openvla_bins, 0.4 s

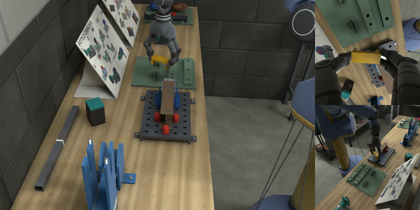R 17 -193 1420, -2 79 61, 87 31 -38, 70, tips 0 -50 176, 15 42 178, -15 42 178. Camera 868, 3 -79 -61

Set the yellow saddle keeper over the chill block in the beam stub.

142 161 85 131 81 92 92 128 128 128 128 128 128 128 128 128
